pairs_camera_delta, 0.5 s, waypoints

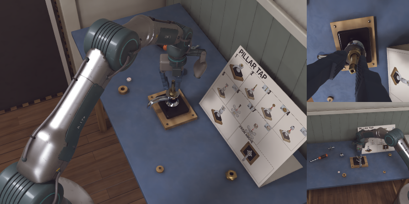R 83 -60 1407, 1 65 76, 100 2 -2, 23. Base. Camera 2000, -1 -64 -77

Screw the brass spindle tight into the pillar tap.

position x=-4 y=-6 z=+5 rotation rx=-0.2 ry=-36.3 rz=-43.4 | base forward=+0 left=+0 turn_left=+0.0
